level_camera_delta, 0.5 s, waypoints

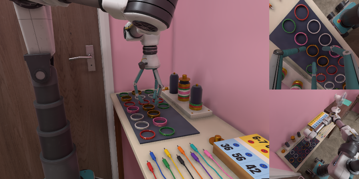R 60 328 814, 0 100 0, -53 1 85, 62, tips 0 -37 200, 33 19 200, -32 18 199. Base. Camera 416, -1 32 95, 100 4 0

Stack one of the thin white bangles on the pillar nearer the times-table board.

R438549490500498501501t500500500i500500500m500500500 B500500500
